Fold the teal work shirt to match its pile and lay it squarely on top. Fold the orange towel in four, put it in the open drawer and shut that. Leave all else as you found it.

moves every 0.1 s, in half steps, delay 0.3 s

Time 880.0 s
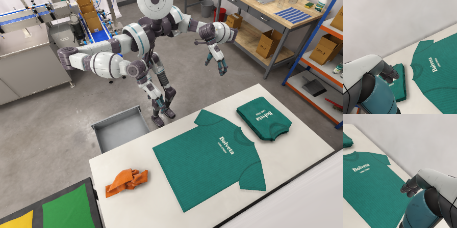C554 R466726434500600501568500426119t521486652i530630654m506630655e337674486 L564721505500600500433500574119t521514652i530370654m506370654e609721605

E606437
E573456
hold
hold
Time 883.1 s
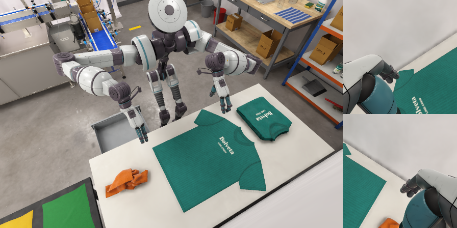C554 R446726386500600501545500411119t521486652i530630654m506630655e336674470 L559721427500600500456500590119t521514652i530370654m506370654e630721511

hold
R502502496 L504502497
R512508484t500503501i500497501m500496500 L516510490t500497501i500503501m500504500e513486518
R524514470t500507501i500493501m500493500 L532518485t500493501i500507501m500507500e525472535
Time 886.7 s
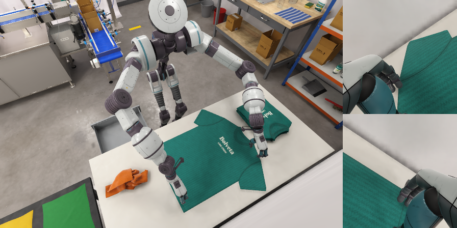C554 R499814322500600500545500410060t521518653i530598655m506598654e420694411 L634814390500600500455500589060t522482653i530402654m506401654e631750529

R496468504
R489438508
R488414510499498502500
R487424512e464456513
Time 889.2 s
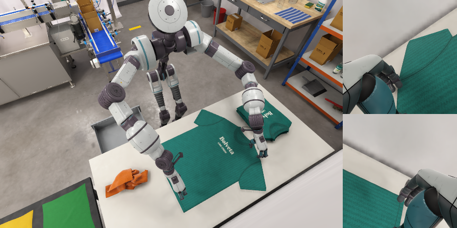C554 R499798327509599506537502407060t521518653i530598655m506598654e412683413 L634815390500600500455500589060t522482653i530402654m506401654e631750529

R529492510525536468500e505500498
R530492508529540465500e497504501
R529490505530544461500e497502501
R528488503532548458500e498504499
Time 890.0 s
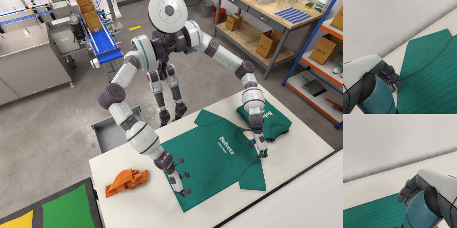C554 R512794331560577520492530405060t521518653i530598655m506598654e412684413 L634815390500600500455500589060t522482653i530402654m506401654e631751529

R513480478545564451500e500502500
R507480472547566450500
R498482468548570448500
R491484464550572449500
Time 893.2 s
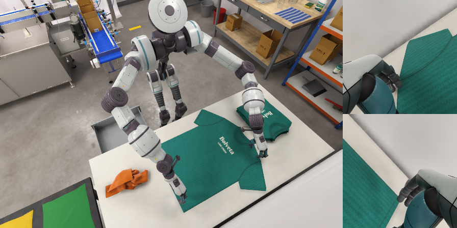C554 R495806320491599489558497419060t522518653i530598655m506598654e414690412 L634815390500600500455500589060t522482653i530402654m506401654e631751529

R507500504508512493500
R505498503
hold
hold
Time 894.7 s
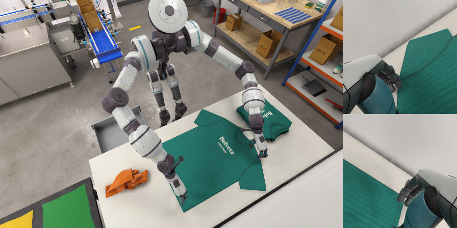C554 R498806322500600500545500411060t522518653i530598655m506598654e415691412 L634815390500600500455500589060t522482653i530402654m506401654e631751529

R500534500 L496506496
L498502499
hold
hold
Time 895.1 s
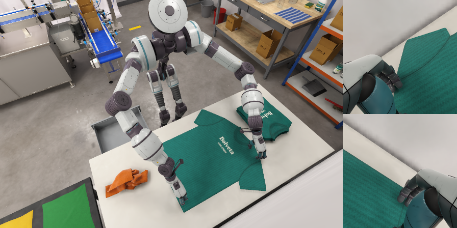C554 R498817322500600500545501411060t522518653i530598655m506598654e418696411 L632817389500600501455499589060t522482653i530402654m506401654e629752528

R500502500
R501506498 L500504500
R500508500 L500506500
R500508500 L500508500
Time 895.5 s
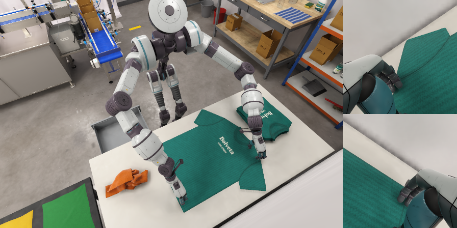C554 R498817322500600500545500411060t522518653i530598655m506598654e418697410 L632817389500600500455500589060t522482653i530402654m506401654e629752527

R500506500 L500506500
R500506500 L500506500
R500508500 L500506500
R500508500 L500508500
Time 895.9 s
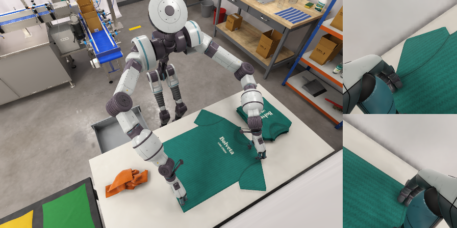C554 R498818322500600500545500411060t522518653i530598655m506598654e419698410 L632818389500600500455499589060t522482653i530402654m506401654e629752527

R500508500 L500508500
R500508500
L500508500
hold
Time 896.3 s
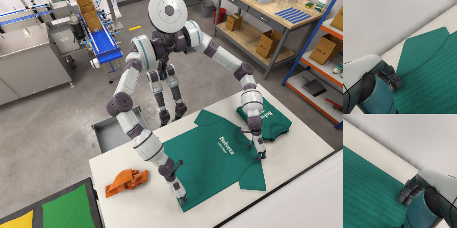C554 R498819322500600500545500411060t521518653i530598655m506598654e419699410 L632819389500600500455500589060t521482653i530402654m506402654e629753527

R500508500 L500510500
Li500499501
hold
Li501499501
Rm500499501
hold
Rt500503500i500496500m500497500 Lt500497500i500504500m500503500
Rt500505500i500495500m500495500 L500510500500500500500t500495500i500506499m500505500
Ri500495500m500495500 L500508500
Rt500505500i500495500m500495500 L500508500t500496500i500506500m500505500
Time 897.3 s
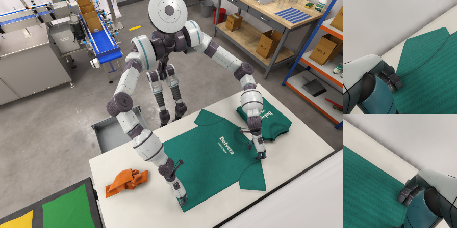C554 R498819322500600500545500411060t521518653i530598655m506598655e419699410 L632819389500600499455501589060t521482653i530402655m506402654e629753528

Rt500505500i500495500m500495500 Lt500496500i500504500m500504500
Ri500495500m500495500 Lt500496500i500504500m500504500
Rt500505500i500494500m500495500 L501510498t500496500i500505500m500504500
Rt501505500i500494500m500495500 Lt500495500m500504500
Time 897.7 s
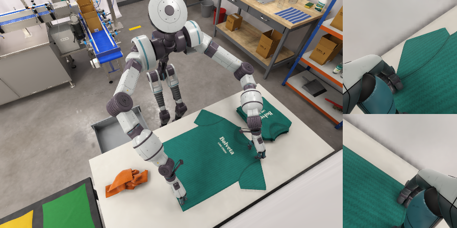C554 R498819322500600500545500411052t521521653i530593655m506593654e419699410 L632819389500600499455501589052t521479653i530408654m506407654e629753528

Rt501505500i500494500m500495500 Li500504500m500504500
Rt501506500i500494500m500496500 Lt500495500i500505500m500504500
Rt500506500i500494500m500496501 Lt500495500i500505500m500504500
Rt500506500i500494500m500496501 Lt500495500i500505500m500504500
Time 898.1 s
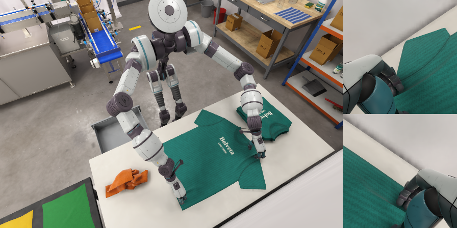C554 R498819322500600500545500411042t521524654i530587655m506587654e419699410 L632819389500600499455501589045t521477653i530412655m506412654e629753528

Rt500507500i500494500m500495500 Lt500494500i500505500m500504500
Rt500507500i500494500m500494500 Lt500494500i500505500m500504500
Rt500507500i500493500m500494500 Lt500494500i500505500m500504500
Rt500507499i500493499m500495500 Lt500494500i500505500m500504500
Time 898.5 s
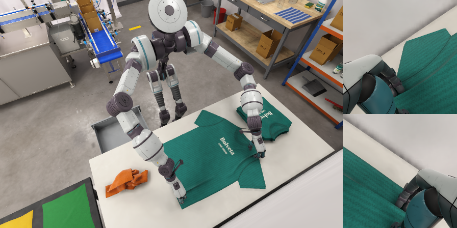C554 R498819322500600500545500411032t521529654i530580655m506582655e419699410 L632819389500600499455501589036t521473653i530417655m506417654e629753528

Rt500508499i500493499m500495499 Lt500494500i500505500m500504500
Ri500493500m500495500 Lt500494500i500505500m500504501
Rt500506500i500495500m500495500 Lt500493500i500506500m500504501
Rt500506500i500494500m500496500 L500508500t500493500i500506500m500505500
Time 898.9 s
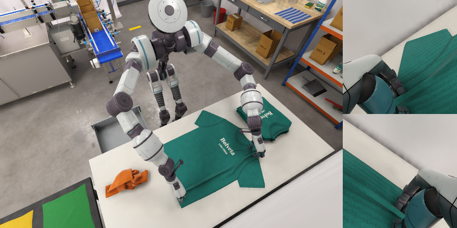C554 R498819322500600500545500411019t521535654i530573655m506575655e419699410 L632819389500600499455501589026t521468654i530423655m506421654e629753528

Rt500506500i500493499m500495500 Lt500493500i500506500m500506500
Rt501502499m500495500 L503510499t500492499i500506499m500506499
Rm500495500 Lt500492499i500507499m500506499
Rm500495500 Lt500494499i500507499m500506499
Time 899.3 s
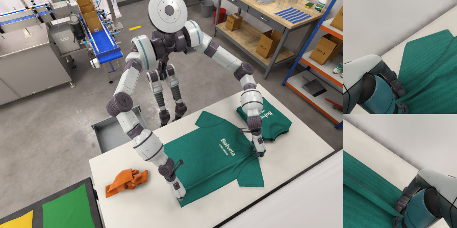C554 R498819322500600500545500411008t521540654i530567655m506569654e419699410 L632818389500600499455501589014t521462654i530429655m506426655e629753528

Rt501508498i500494498m500499499 Lt500498499
Rt502522494i499486495m500496497 Li500505499m500505500
Rt504534487i499478490m501492495 Lm500505500
Rt504537484i498476488m501490494 L500510500m500505500
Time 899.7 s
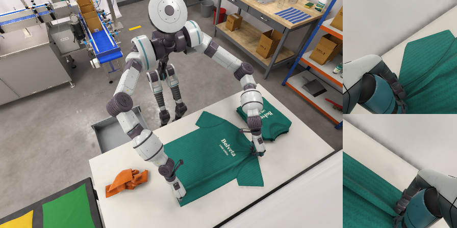C554 R498819322500600500545500411003t521540653i530563655m506564655e419699410 L632818389500600499455501589004t521458654i530434655m506433654e629753528

Ri499475488 Lt502484496i499509497m500503498
Lt504470490i498518492m500507495
R501508498t504535485 Lt505460483i498525488m501510493
Rt504536485m500491496 Lt506461483
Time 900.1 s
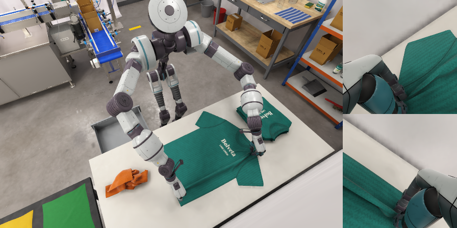C554 R498820322500600500545500411000t521544653i529562655m507561653e419699410 L632818389500600499455501589002t521459654i530437655m506437655e629753528

Lm501511494
hold
Rm500490495 Lt505461483
R499508497t505536484
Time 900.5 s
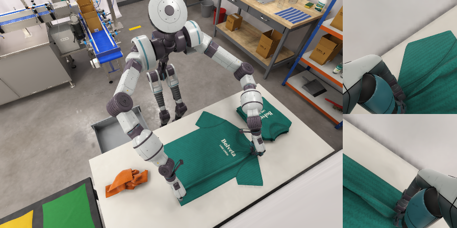C554 R498820322500600500545500411000t521545653i530562655m507561653e419699410 L632819389500600499455501589000t520457653i529437655m507437654e629753528

hold
Lm501512494
R499502497t505537484 L501502498
R499488497 L503490499
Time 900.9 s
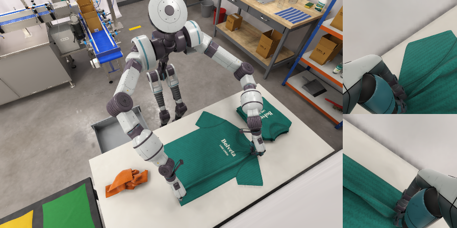C554 R498820322500600500545500411000t521545653i530562655m505561653e419699410 L632819389500600499455501589000t520457653i530437655m506437654e629753528

R500470496 L503472499
R499450497 L503450499
R498438499 L502436501501500498500
R499428497m502490495 L503430499
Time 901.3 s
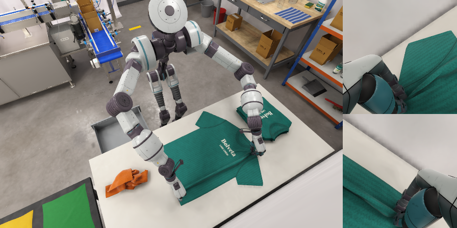C554 R498818322500600500545500411000t521545653i530562655m505561653e419698410 L632817389500600499455501589000t521457653i530437655m506437654e629753528

R499426497498502499500 L503428499e513466497
R500426496496502498500 L504426497498500499500e515464501
R500426496496500498500 L504426497496500498500
R500426496495500497500 L502428496495500497500
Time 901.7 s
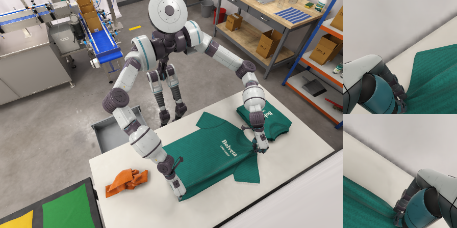C554 R498805321500600500545500411000t521545653i530562655m505561653e416691411 L633804389501600499455501589000t521457653i530437655m506437654e631749528

R501424498493500496500 L502426496493502496500
R501426498493500496500 L504426497493500496500
R502426496493500496500 L504426497493500496500
R501426494493500496500 L502426496493500496500e511470501
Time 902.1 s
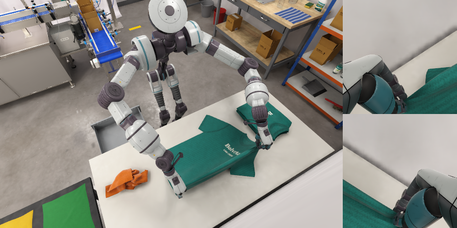C554 R498788320502600495544495410000t521545653i530562655m505561654e410681414 L633787388503600496455505589000t521457653i530437655m506437654e634741529

R500428496493500496500 L502426496493500496500
R500426496493500496500 L503424495493500496500
R500428496493500496500 L503430495493500496500
R502434496495500497500 L503434495495500497500
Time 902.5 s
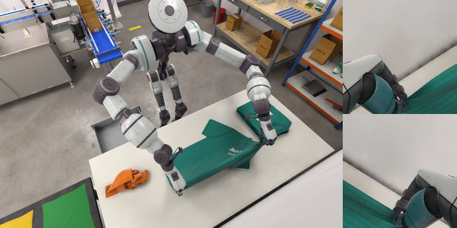C554 R499774319505599490544489411000t521545653i530562655m505561654e406676416 L634774387505599491455510589000t521457653i530437655m506437654e636738529

R502444496495500497500 L502446496495500497500
R502456496e487490507 L502456496e504480500
R501474498498500499500 L501472498
R501488498 L501486498498500499500
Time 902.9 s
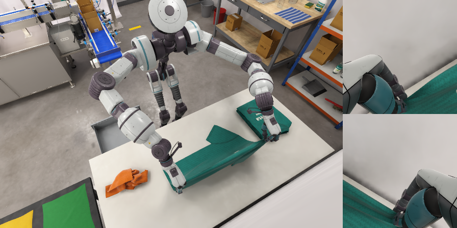C554 R499759318507599485544483412000t521545653i530562655m505561654e402669419 L634758386507599486456516588000t521457653i530437655m506437654e637732529

hold
hold
R500500500
hold
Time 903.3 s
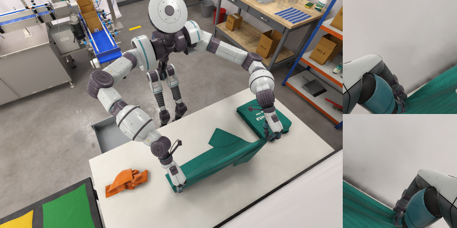C554 R499755318508598484544483412000t521545653i530562655m505561654e401668420 L634755385508598484456518588000t521457653i530437655m506437654e638730529

hold
L500500500
hold
hold
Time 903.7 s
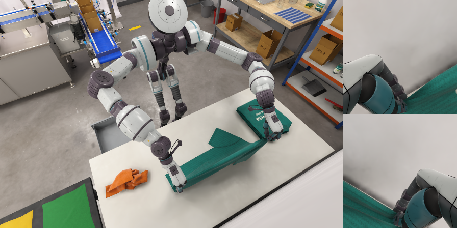C554 R499755318508598484544483412000t521545653i530562655m505561654e401668420 L634755385508598484456518588000t521457653i530437655m506437654e638730529

hold
hold
hold
hold
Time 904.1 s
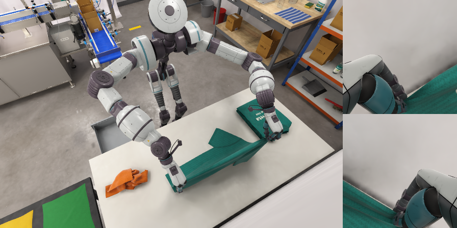C554 R499755318508598484544483412000t521545653i530562655m505561654e401668420 L634755385508598484456518588000t521457653i530437655m506437654e638730529

hold
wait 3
R501486498498500499500 L501484498498500499500
R502468496496500498500 L502468496496500498500
R503448495493500496500 L503448495495500497500
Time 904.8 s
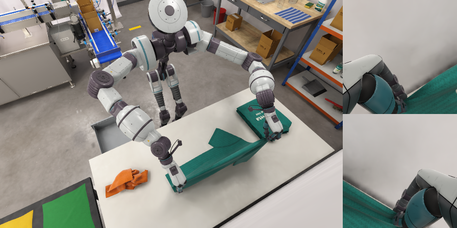C554 R499755318508598484544483412000t521545653i530562655m505561654e401668420 L634755385508598484456518588000t521457653i530437655m506437654e638730529

R504438493493498496500 L504440493493500496500
R505430489491498496500 L505428489491500496500
R507424486492500494500 L509424487491500496500e502468492
R508422484490500493500 L510420485489500495500
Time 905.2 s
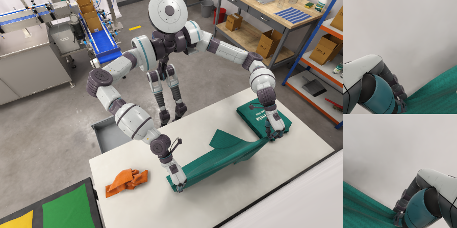C554 R500748317509598481543479412000t521545653i530562655m505561654e400666421 L635748384509598482456520587000t521457653i530437655m506437654e638729528

R506422483489500495500 L509420482489502495500
R506422483489500495500 L507424481489502495500i498526487
R509422482491500496500 L510422480491500496500
R510422480489500495500 L510422480489500495500e497468483
